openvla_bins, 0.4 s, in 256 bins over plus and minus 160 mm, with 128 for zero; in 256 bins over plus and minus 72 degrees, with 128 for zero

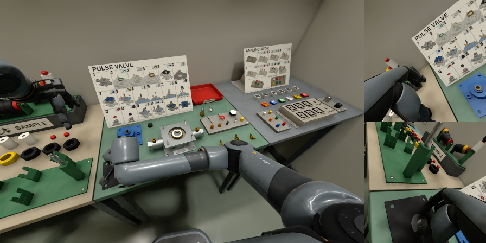R -260 188 539, 0 70 71, -85 -37 37, 16, tips 16 24 124, 25 69 125, 6 44 75, -13 40 67. L -390 -26 454, 1 70 71, 39 65 -65, 96, tips 17 13 122, 29 -106 123, 6 -107 125, -18 -107 121. Base. Head -8 45. Camera 536, 0 -71 -71

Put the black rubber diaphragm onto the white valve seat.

128 128 128 128 128 128 7 128 133 128 127 123 128 128 128 128 128 128 128 128 128 128 128 128 128 255 128 128 128 128 128 128 128 128 128 128 128 128 128 128 128 128 128
